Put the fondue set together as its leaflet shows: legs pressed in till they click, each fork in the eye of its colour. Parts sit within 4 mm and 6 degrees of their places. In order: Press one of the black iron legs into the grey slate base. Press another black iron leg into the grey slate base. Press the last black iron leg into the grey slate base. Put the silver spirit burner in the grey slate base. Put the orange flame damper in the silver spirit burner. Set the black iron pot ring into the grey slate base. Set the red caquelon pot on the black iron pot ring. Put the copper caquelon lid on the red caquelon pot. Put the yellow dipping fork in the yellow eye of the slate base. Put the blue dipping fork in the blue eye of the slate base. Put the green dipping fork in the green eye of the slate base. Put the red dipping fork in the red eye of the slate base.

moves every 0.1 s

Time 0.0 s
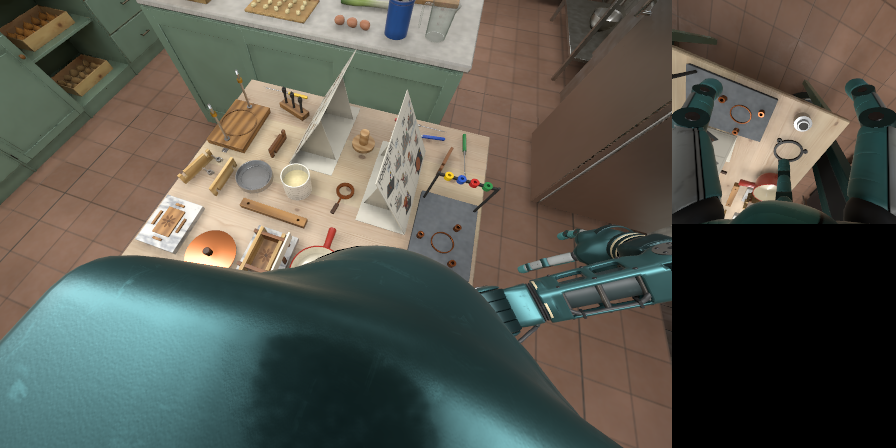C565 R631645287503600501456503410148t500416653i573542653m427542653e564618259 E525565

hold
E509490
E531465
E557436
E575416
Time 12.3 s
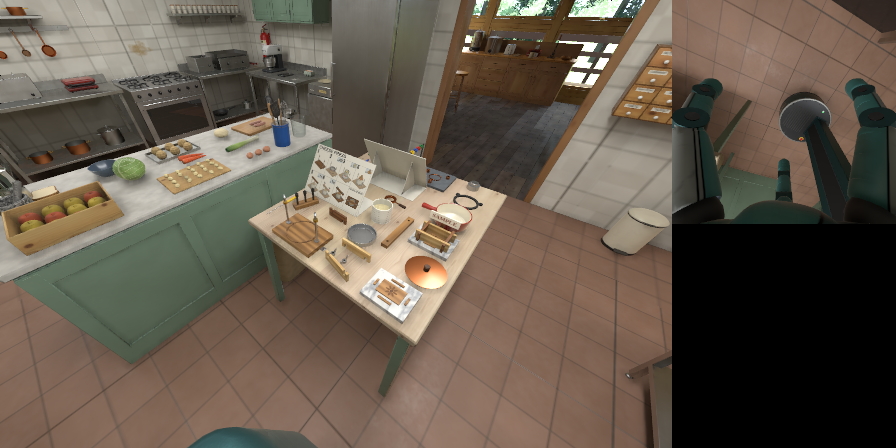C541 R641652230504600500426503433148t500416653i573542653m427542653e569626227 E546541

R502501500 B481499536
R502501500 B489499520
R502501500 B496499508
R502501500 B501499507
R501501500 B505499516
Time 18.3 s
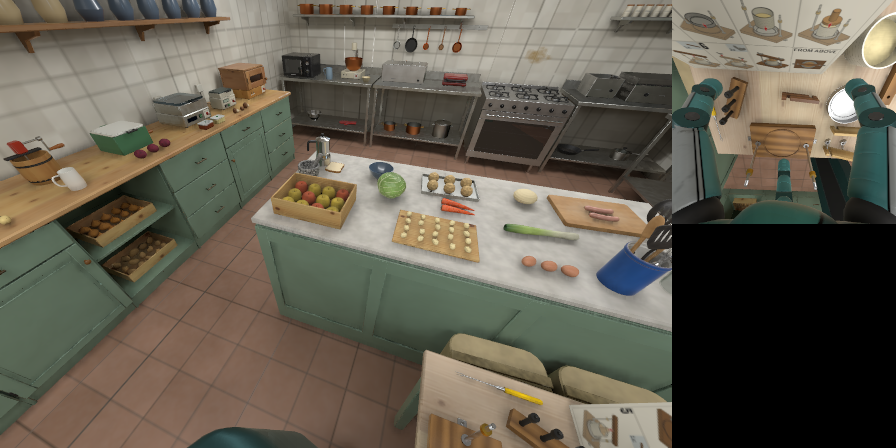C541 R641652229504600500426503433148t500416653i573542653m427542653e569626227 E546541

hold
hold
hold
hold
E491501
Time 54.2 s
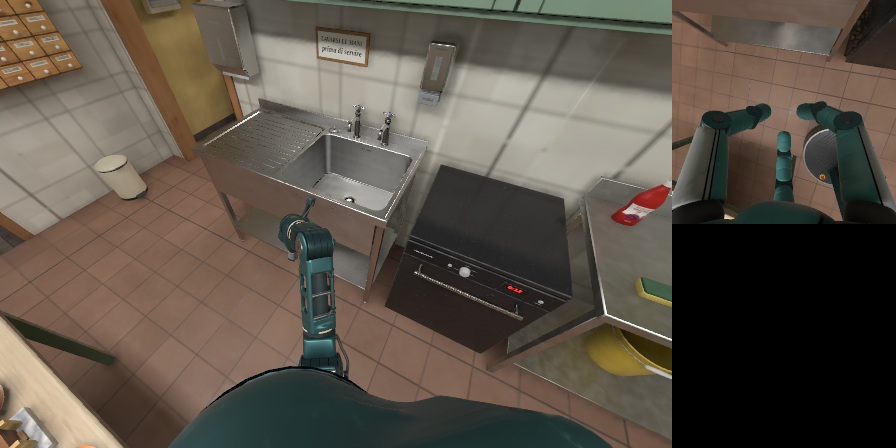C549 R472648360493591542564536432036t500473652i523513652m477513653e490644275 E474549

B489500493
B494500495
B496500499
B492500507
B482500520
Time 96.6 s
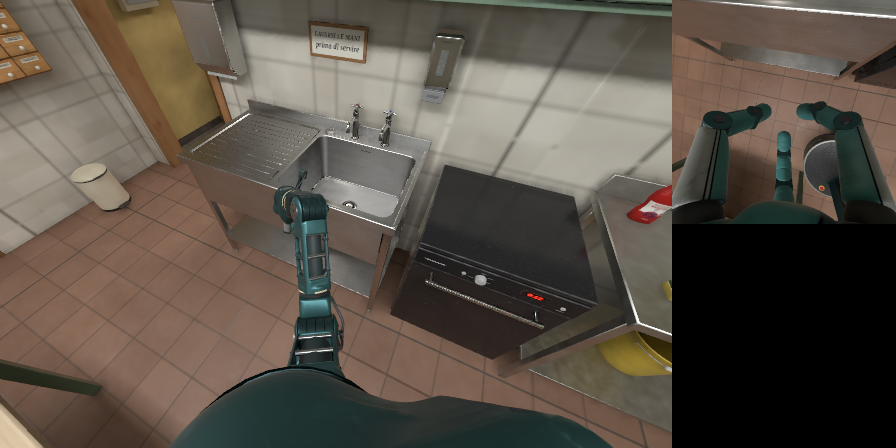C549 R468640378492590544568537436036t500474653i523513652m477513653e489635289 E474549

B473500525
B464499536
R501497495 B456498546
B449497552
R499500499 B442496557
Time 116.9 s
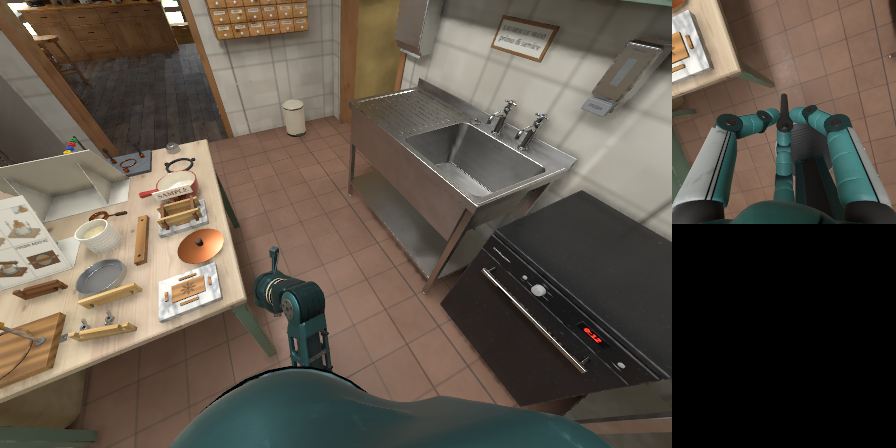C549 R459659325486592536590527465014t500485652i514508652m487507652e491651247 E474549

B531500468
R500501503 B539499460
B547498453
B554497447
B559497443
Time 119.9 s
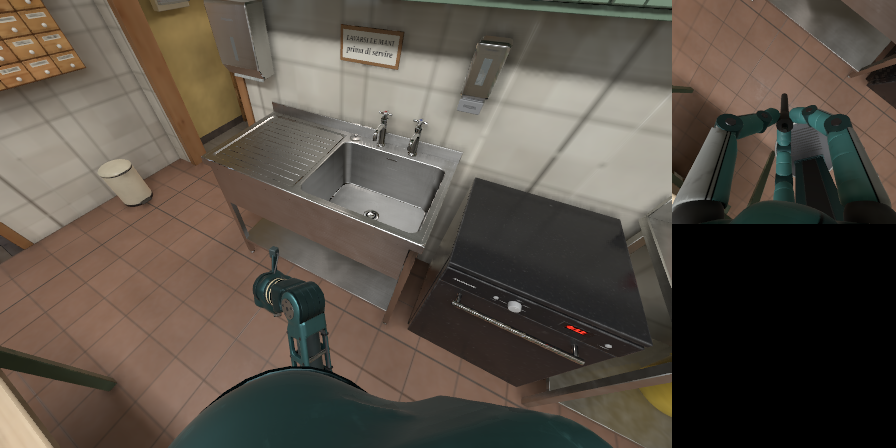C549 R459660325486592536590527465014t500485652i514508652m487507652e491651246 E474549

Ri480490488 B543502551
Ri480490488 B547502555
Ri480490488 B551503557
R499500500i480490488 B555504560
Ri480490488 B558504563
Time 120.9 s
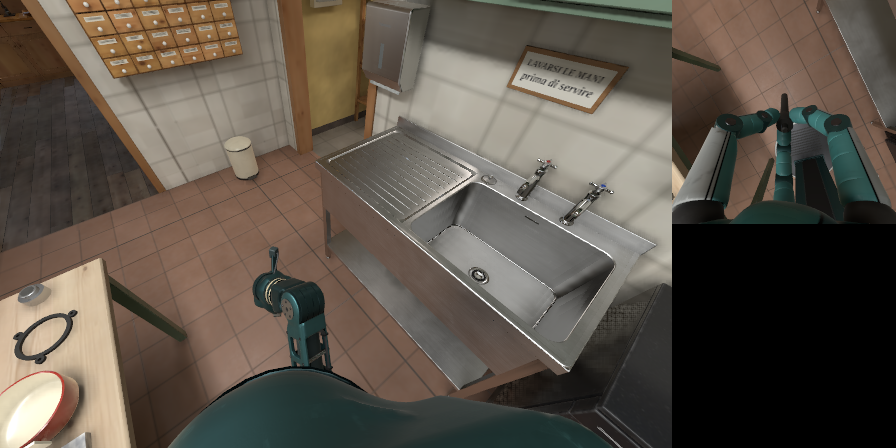C549 R459660325486592536590527465014t500485652i514508652m487507652e491651246 E474549

Ri480490488 B573506569
Ri480490488 B575506570
Ri480490488 B576507571
Ri480490488 B576506571
Ri480490488 B577506571
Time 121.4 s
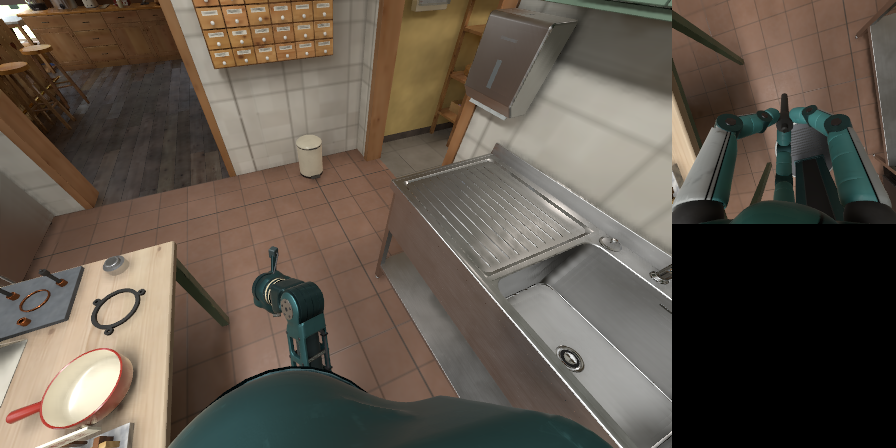C549 R459660325486592536590527465014t500485652i514508652m487507652e491651245 E474549

Ri480490488m519489488 B578506572
Ri480490488 B578507573
Ri480490488 B577506572
Ri480490488 B576506571
Ri480490488 B576506570
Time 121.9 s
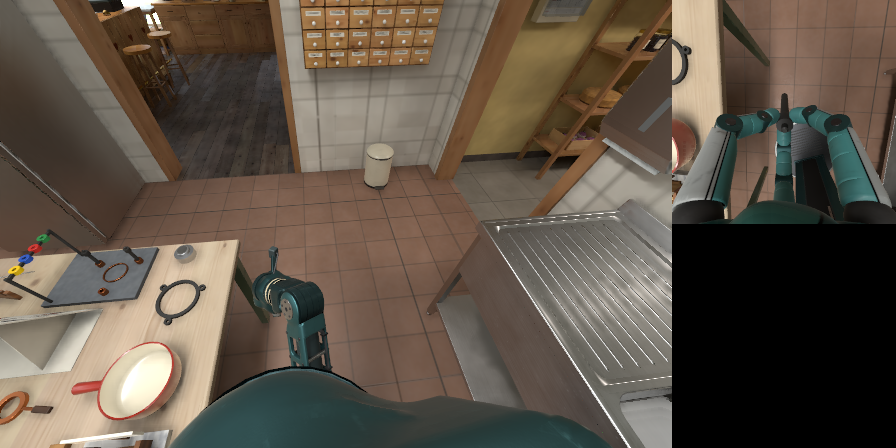C549 R459660325486592536590527465014t500485652i514508652m487507652e491651245 E474549

Ri480490488 B575506570
Ri480490488 B573506568
Ri480490488 B571505566
Ri480490488 B569505562
Ri480490488 B566505560
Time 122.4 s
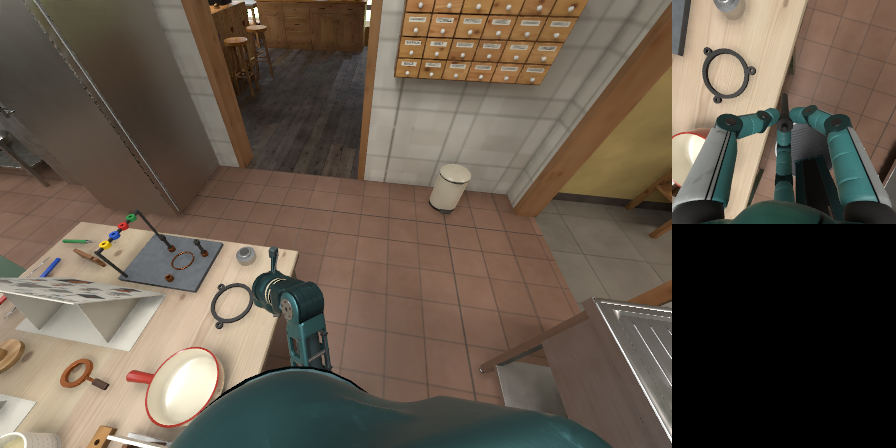C549 R459660325486592536590527465014t500485652i514508652m487507652e491651245 E474549

Ri480490488 B563504558
Ri480490488 B561504553
Ri480490488 B558503551
Ri480490488 B555503548
Ri480490488 B551503545
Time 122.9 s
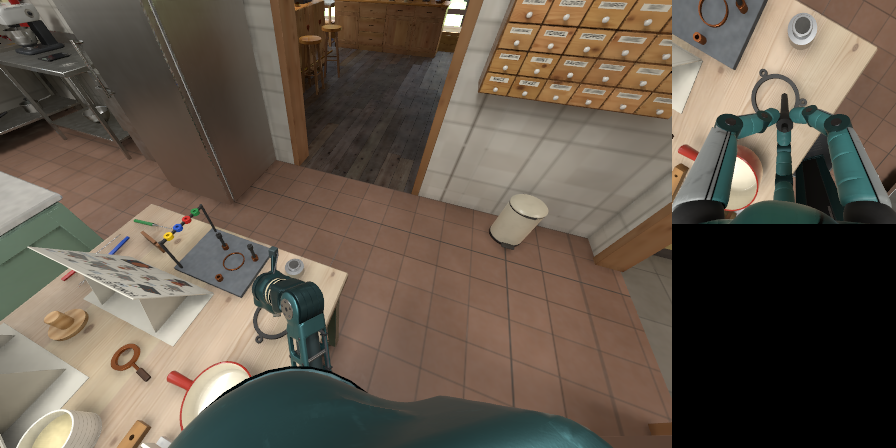C549 R459660325486592536590527465014t500485652i514508652m487507652e491651245 E474549

R501499499i480490488 B548502541
Ri480490488 B544502536
Ri480490488 B539501533
Ri480490488 B535501529
Ri480490488 B531501525
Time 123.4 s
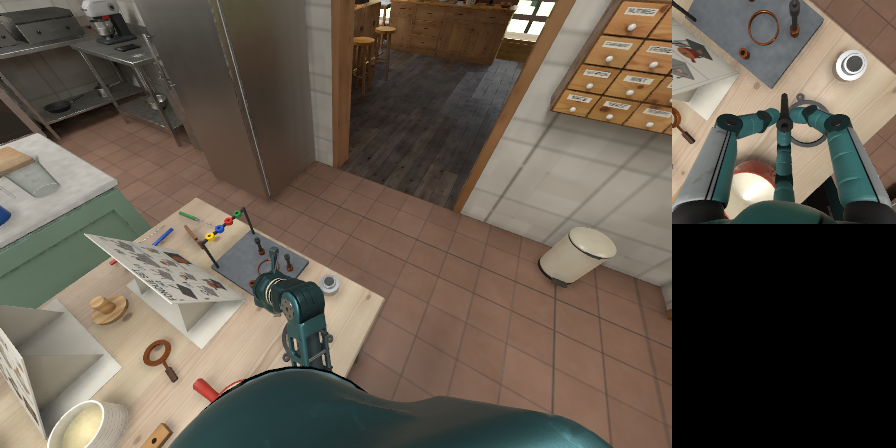C549 R459660325486592536590527465014t500485652i514508652m487507652e492651245 E474549

Ri480490488 B526500521
Ri480490488 B522500516
R501499499i480490488 B518500514
Ri480490488 B513500511
Ri480490488 B507500507
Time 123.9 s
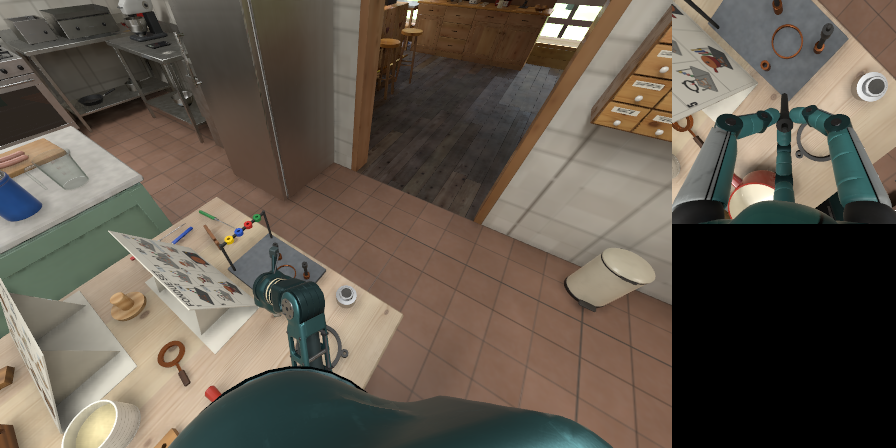C549 R459660325486592536590527465014t500485652i514508652m487507652e492651245 E474549

Ri480490488m519488488
Ri480490488m519488488
Ri480490488m519488488
Ri480490488m519488488
Ri480490488m519488488
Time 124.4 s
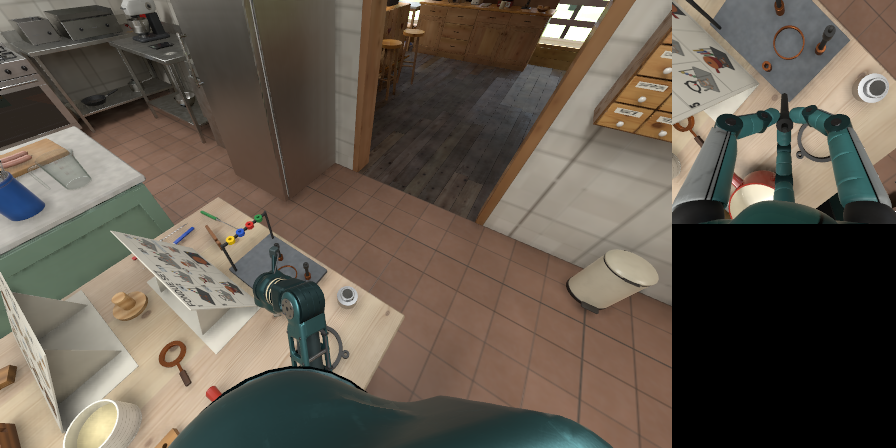C549 R459660325486592536590527465014t500485652i514508652m487507652e491651246 E474549

Ri480490488m519488488
Ri480490488m519488488
Ri480490488m519488488
Ri480491488m519488488
Ri480491488m519488488
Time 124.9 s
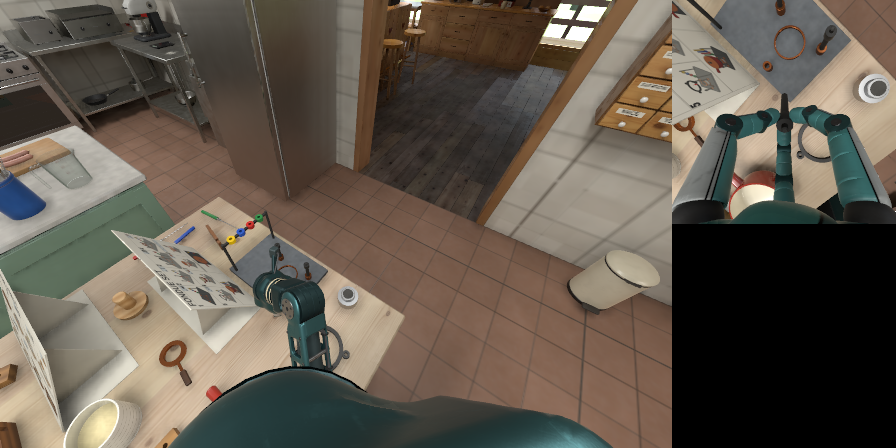C549 R459660325486592536590527465014t500485652i514508652m487507652e491651246 E474549

Ri480491488m519488488
R495500506499500500500i480491488m519488488
R487501517497500499500i480491488m519488488
R480502528493499497500i480491488m519488488
R475502533488499495500i480491488m519488488
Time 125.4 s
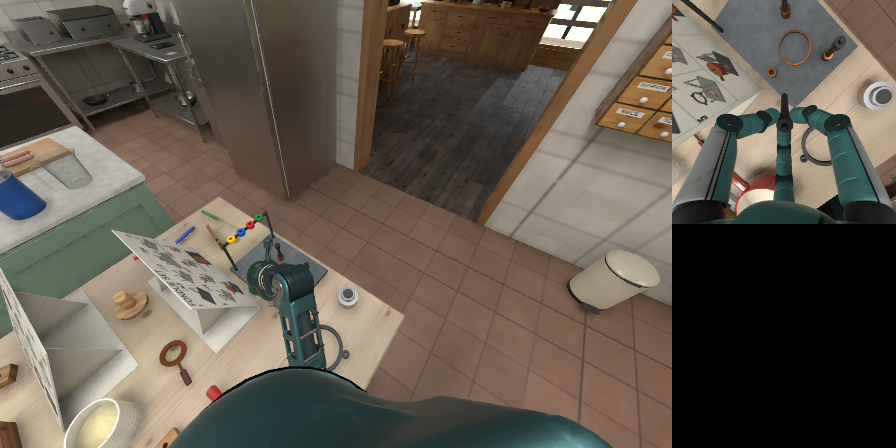C549 R453661333489595529591522464014t500485652i514508652m487507652e489650256 E474549

R474501535485499494500i480491488m519488488
R474501535484499494500i480491488m519488488
R476507532485499494500i480491488m519488488
R478517528487499494500i480491488m519488488
R485525519491499496500i480491488m519488488
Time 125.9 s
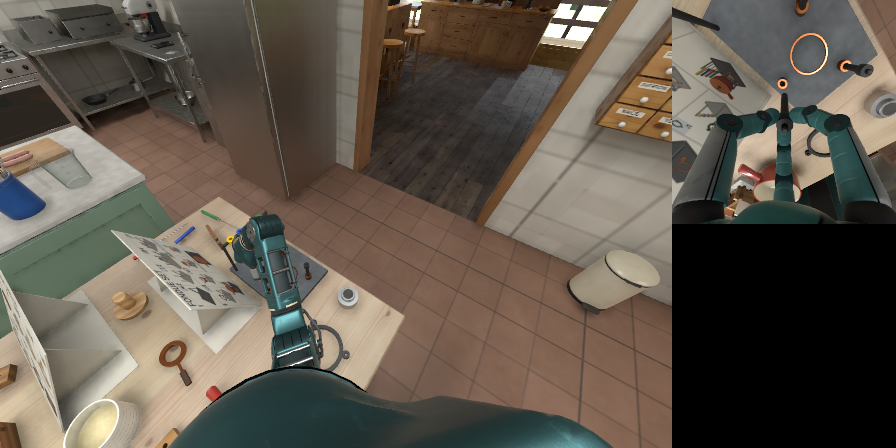C549 R441666349500600502593501462014t500485652i514508652m487507652e478638284 E474549

R493527509496499498500i480491488m519488488
R499525502t499512495i480491488m519488488
R501519500i480491488m519488488
R501513499i480491488m519488488
R500509499i480491488m519488488
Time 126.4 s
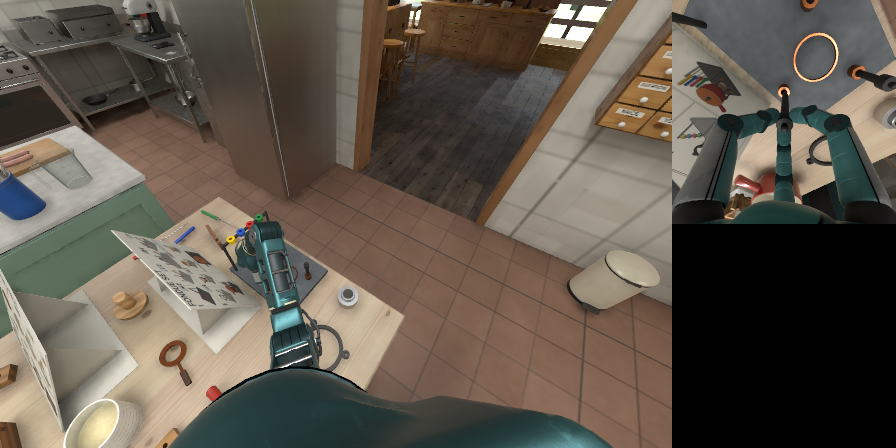C549 R440676350501600500593499463014t500485652i514508652m487507652e477638284 E474549

R500505500t499512494i480491488m519488488
Ri480491488m519488488
Rt499512494i480491488m519488488
Rt499512494i480491488m519488488
Rt499512494i480491488m519488488
Rt499512494i480491488m519488488
Rt499512494i480491488m519488488
Rt499512494i480491488m519488488
Rt499512494i480491488m519488488
R499500500t499512494i480491488m519488488
R499502499t499512494i480491488m518488488
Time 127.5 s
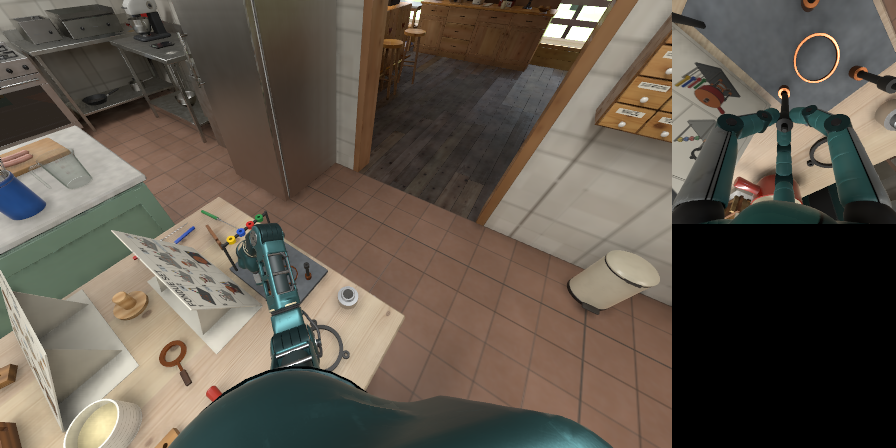C549 R440677350500600500593500463014t500485652i514508652m487507652e477638284 E474549

R499504499t499512494i480491488m518488488
R499505500t499512494i480491488m518488488
R499506500t499512494i480491488m518488488
R500506500t499512494i480491488m518488488
R500506500t499512494i480491488m518488488
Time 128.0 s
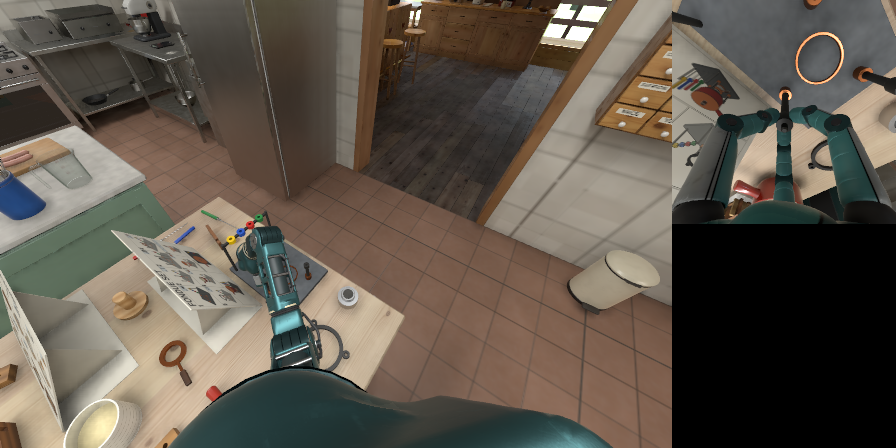C549 R440680350500600500593500463014t500485652i514508652m487507652e477638283 E474549

R500506500t499512494i480491488m518488488
R500505500t499512494i480491488m518488488
Rt499512494i480491488m518488488
Rt499512494i480491488m518488488
Rt499512494i480491488m518488488
Rt499512494i480491488m518488488
R500502499t499512494i480491488m518488488
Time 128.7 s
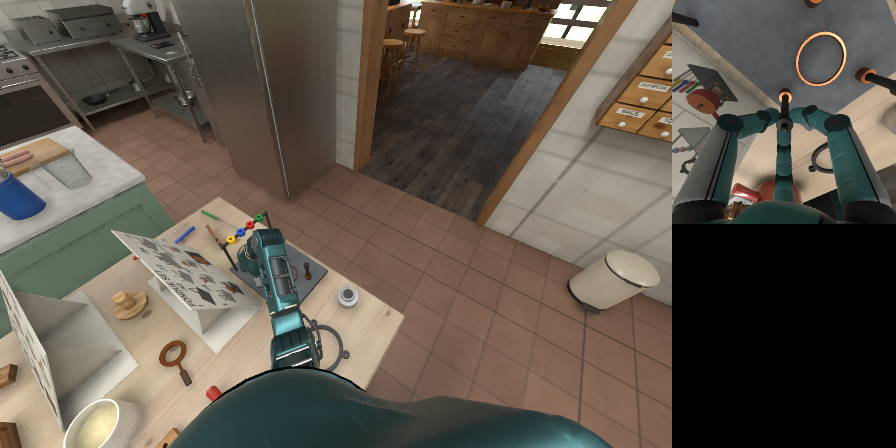C549 R440682350500600500593500463014t500485652i514508652m487507652e477639283 E474549

R500508499t499512494i480491488m518488488
R500512500t499512494i480491488m518488488
R500511500t499512494i480491488m518488488
R500508500t499512494i480491488m518488488
R501511499t499512494i480491488m518488488
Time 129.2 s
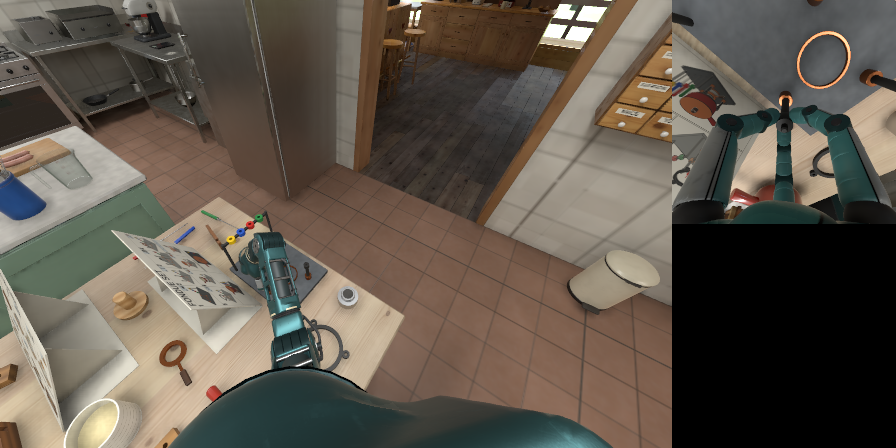C549 R439686351500600501593500463014t500485652i514508652m487507652e477639283 E474549

R501512499t499512494i481491488m518488488
R500512499t499512494i481491489m518488489
R499509500t500514493i482490490
R500504500
R500499500
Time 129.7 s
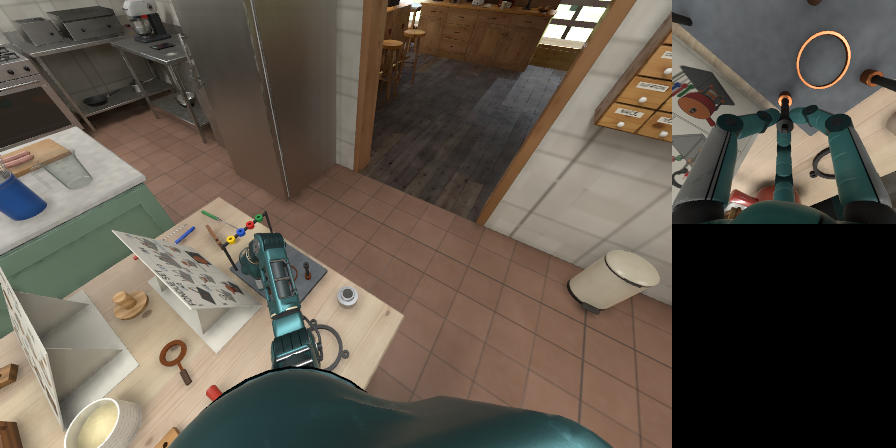C549 R439686351500600501593500463014t500486652i514508651m487507652e477639283 E474549

R500495500
R500493500
hold
hold
R499494500
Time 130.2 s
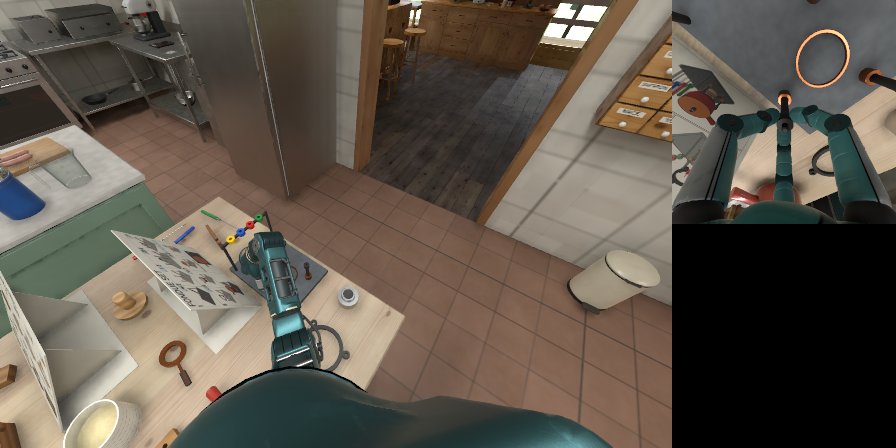C549 R440685349501600499593499463014t500485652i514508652m487507652e478639282 E474549

hold
R499495500
R499497500
R499498500t500507497i490494495m510494495
Rt500499500i500500501m501500500
Ri501500500m499500500
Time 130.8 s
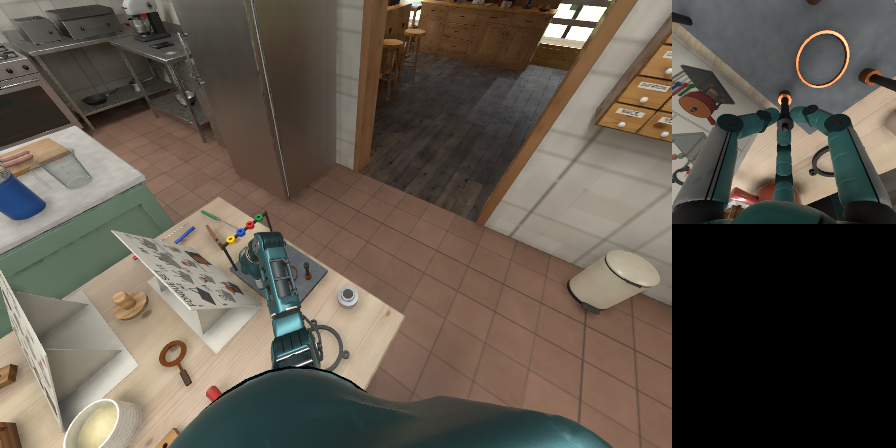C549 R440685350500600500593500463017t500484652i516509653m486508653e478639282 E474549

Rt500499499i501501499m499501499
Rt500498500i501501499m499501499
Rt500497500i502501499m499501499
Rt500494501i505503500m495503500
hold
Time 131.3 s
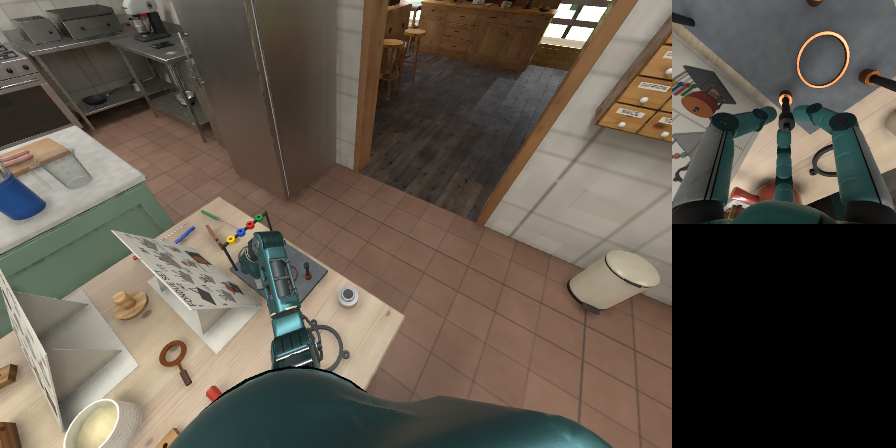C549 R440685350500600500593500463026t500480652i520511652m482511652e478639282 E474549

Rt500496500i502501500m497502500
hold
hold
hold
R500487500t500497500i502501500m497502500
R502473499501501501500t500491500i507504500m492504500
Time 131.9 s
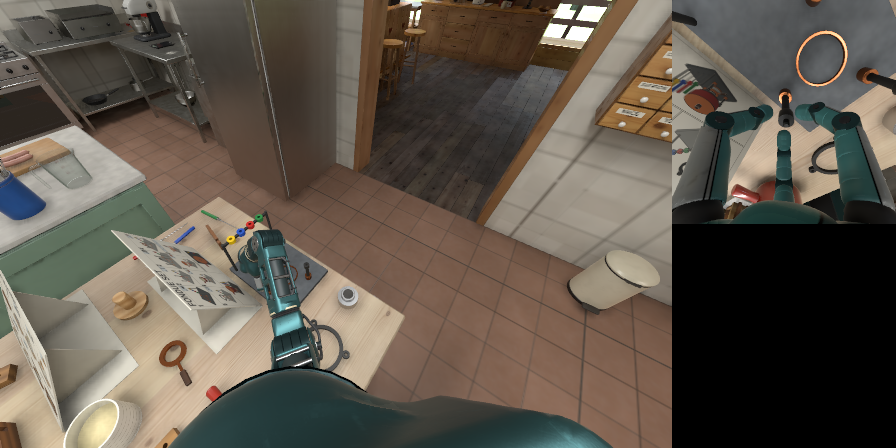C549 R440683350500600500593500463031t500476652i521512652m479512652e478639283 E474549

R512465499505502503500t500486500i512507500m488507500
R525467497509504505500t500484500i515508500m486508500
R534479496513506506500t500483500i516509500m485509500
R540493495515509506500t500483500i515509500m484509500
R543500494514511505500
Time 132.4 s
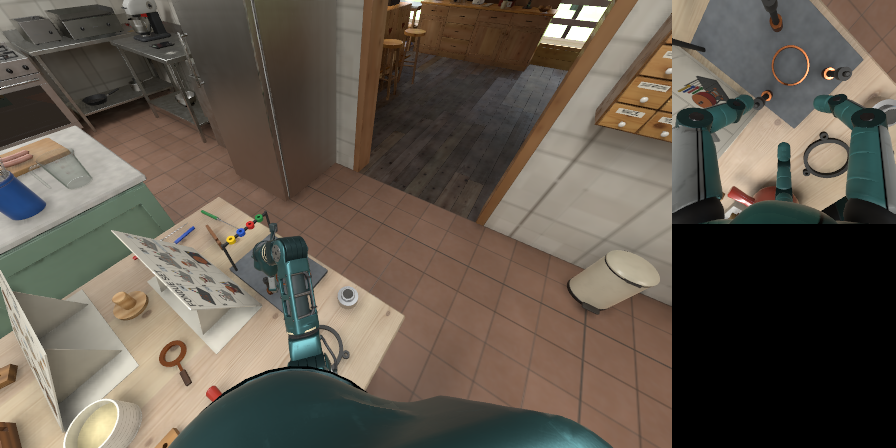C549 R455670349492597521588517455084t500449652i543525652m457525653e485645272 E474549

R546502495512513504500
R550502495508515502500
R554502495503516501500
R556502496499516500500
R555502497496516500500
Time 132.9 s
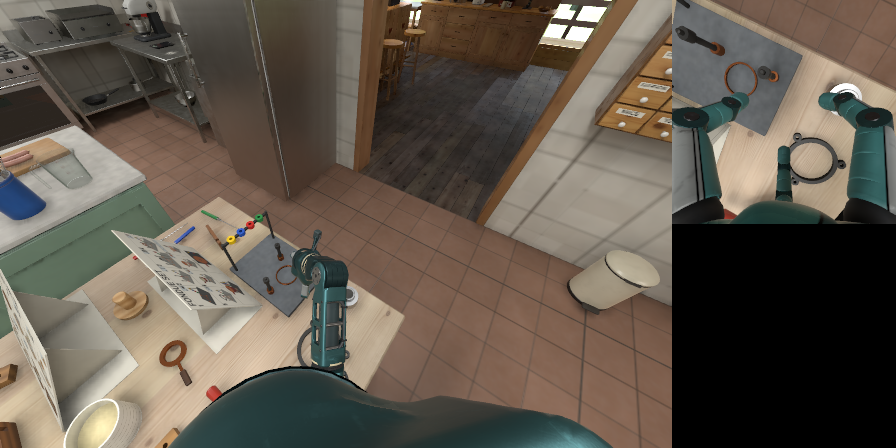C549 R479671347495595532574525437091t500446652i546527652m453527653e493649258 E474549

R550501497491515499500
R544501498487513499500
R540503499484511500500
R539508499483509500500
R531521499485506500500
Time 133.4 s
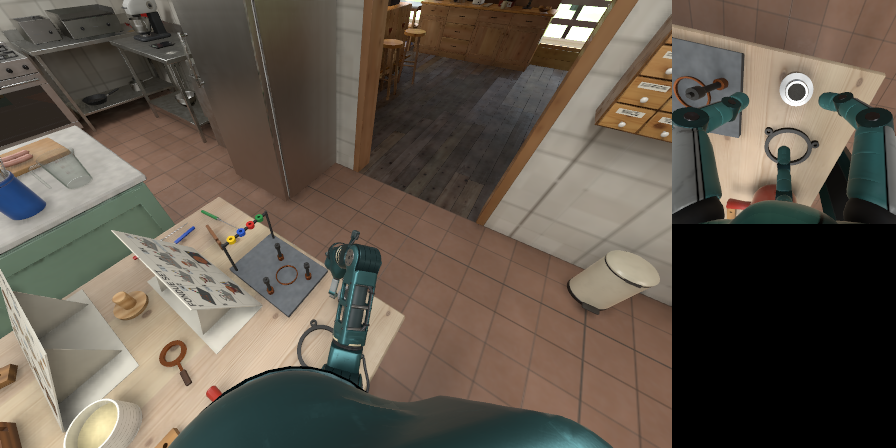C549 R505674344500600507556506418091t500446652i547527652m453527653e499647267 E474549

R521532499489504500500
R510531499
R503522500
R500513500
R499507500
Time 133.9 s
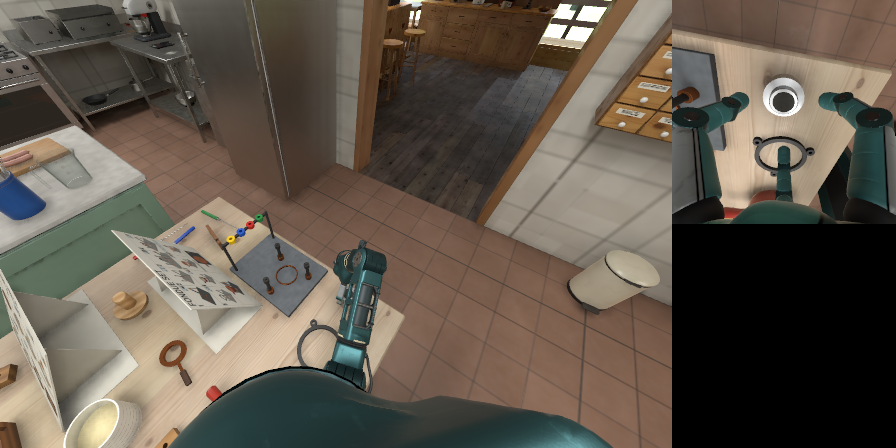C549 R509686344500600500554500416091t500446652i547527652m453527653e501646269 E474549

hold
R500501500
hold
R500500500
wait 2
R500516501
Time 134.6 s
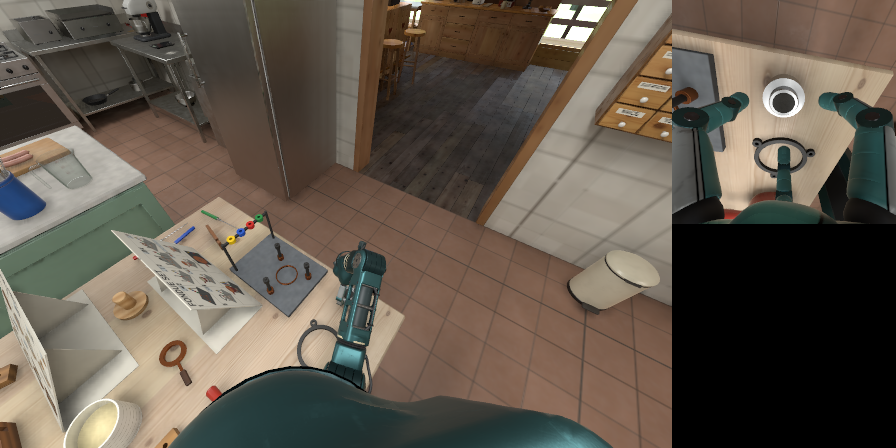C549 R509687344500600500554500416091t500446652i547527652m453527653e500646268 E474549

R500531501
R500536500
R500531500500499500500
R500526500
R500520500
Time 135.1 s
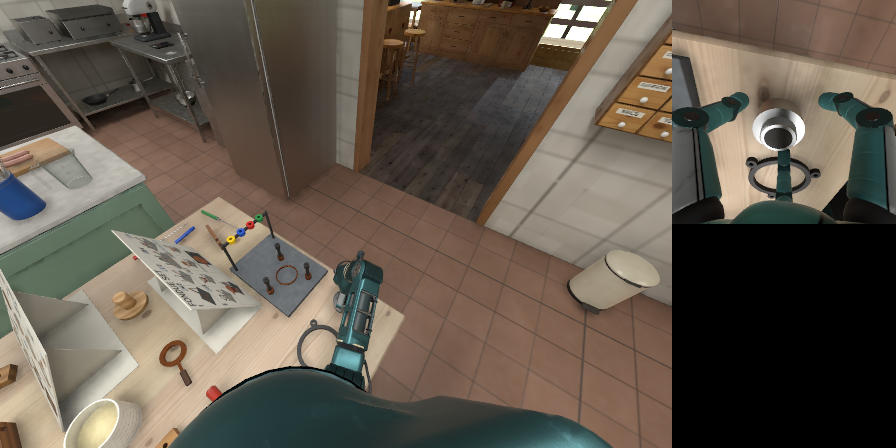C549 R509701345499600499555500416093t500446652i547527652m451528651e500646268 E474549

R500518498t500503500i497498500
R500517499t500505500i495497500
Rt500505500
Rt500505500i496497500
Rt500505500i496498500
